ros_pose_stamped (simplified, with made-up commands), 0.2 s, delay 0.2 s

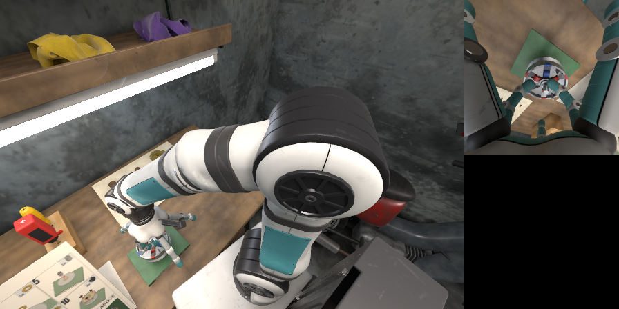R 330 185 116, 0 0 -100, 15 99 0, 154, tips 0 -119 127, 111 -37 129, 11 14 146, -69 95 129, -20 -7 146. Base. Camera 4 138 730, 56 -43 -71, -61 -79 0
pose: {position: {x: 0.3302, y: 0.1853, z: 0.1161}, orientation: {x: -0.077, y: -0.997, z: -0.001, w: 0.001}}
gripper: {position: 0.1539}
thumb: {thumb_x: 0.0000, thumb_y: -0.1189, thumb_z: 0.1271}
index: {index_x: 0.1115, index_y: -0.0365, index_z: 0.1293}
middle: {middle_x: 0.0115, middle_y: 0.0143, middle_z: 0.1463}
ring: {ring_x: -0.0692, ring_y: 0.0951, ring_z: 0.1290}
little: {little_x: -0.0200, little_y: -0.0073, little_z: 0.1460}
base: {forward: 0.0000, left: 0.0000, turn_left: 0.000}

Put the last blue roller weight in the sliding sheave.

pose: {position: {x: 0.4110, y: 0.1401, z: 0.1231}, orientation: {x: 0.070, y: -0.998, z: 0.000, w: -0.002}}
gripper: {position: 0.1549}
thumb: {thumb_x: 0.0000, thumb_y: -0.1193, thumb_z: 0.1273}
index: {index_x: 0.1114, index_y: -0.0357, index_z: 0.1296}
middle: {middle_x: 0.0115, middle_y: 0.0163, middle_z: 0.1463}
ring: {ring_x: -0.0690, ring_y: 0.0947, ring_z: 0.1292}
little: {little_x: -0.0187, little_y: -0.0066, little_z: 0.1460}
